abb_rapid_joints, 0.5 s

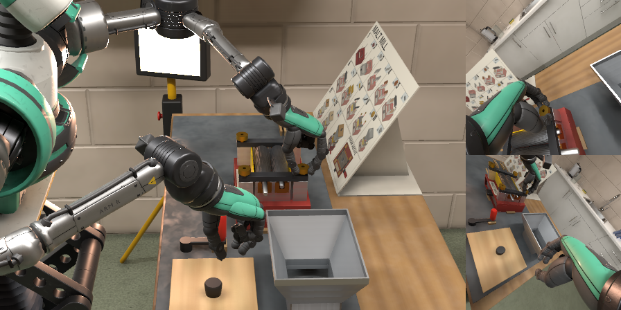R joints -24 82 42 132 89 -64 3, 414 -270 203, 0 0 -100, 82 57 0, 18, tips 15 31 124, 23 63 125, 6 64 125, -10 40 66, -21 39 60. L joints 101 33 -96 101 54 -79 85, 570 66 147, -1 0 -100, -98 -19 1, 16, tips 17 -31 124, 23 -60 125, 6 -63 125, -10 -40 61, -21 -40 55. Torso joints 214. Base. Camera 386 -1152 858, 3 87 -49, 100 -4 0
T_ROB_R: MoveAbsJ [-24.1,81.8,41.5,132.2,88.6,-63.5,3.0], vmax, fine, tool0;
T_ROB_R: g_MoveTo 17.8;
T_ROB_R: Set_thumb [15.2,30.8,124.3];
T_ROB_R: Set_index [23.4,63.4,125.0];
T_ROB_R: Set_middle [5.7,63.7,125.0];
T_ROB_R: Set_ring [-10.1,40.2,65.9];
T_ROB_R: Set_little [-21.1,38.8,59.5];
T_ROB_L: MoveAbsJ [101.1,32.6,-96.3,100.9,54.1,-79.2,84.7], vmax, fine, tool0;
T_ROB_L: g_MoveTo 15.5;
T_ROB_L: Set_thumb [16.8,-30.8,123.6];
T_ROB_L: Set_index [23.1,-59.9,125.0];
T_ROB_L: Set_middle [5.6,-62.7,124.7];
T_ROB_L: Set_ring [-9.6,-39.7,61.1];
T_ROB_L: Set_little [-21.0,-39.5,55.3];
Set_torso [213.5];
Set_base [0.0,0.0,0.0];

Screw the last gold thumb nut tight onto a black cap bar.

T_ROB_R: MoveAbsJ [-24.2,82.1,41.3,131.9,88.5,-63.2,2.9], vmax, fine, tool0;
T_ROB_R: g_MoveTo 18.3;
T_ROB_R: Set_thumb [15.2,31.3,124.3];
T_ROB_R: Set_ring [-10.2,40.2,66.0];
T_ROB_R: Set_little [-21.6,38.7,59.9];
T_ROB_L: MoveAbsJ [97.6,42.7,-92.5,95.6,83.9,-49.6,8.2], vmax, fine, tool0;
T_ROB_L: g_MoveTo 0.6;
T_ROB_L: Set_thumb [15.8,-50.7,116.7];
T_ROB_L: Set_index [21.5,-50.2,121.9];
T_ROB_L: Set_middle [5.4,-54.2,121.0];
T_ROB_L: Set_ring [-9.5,-40.6,56.9];
T_ROB_L: Set_little [-21.2,-40.8,51.6];
Set_torso [214.4];
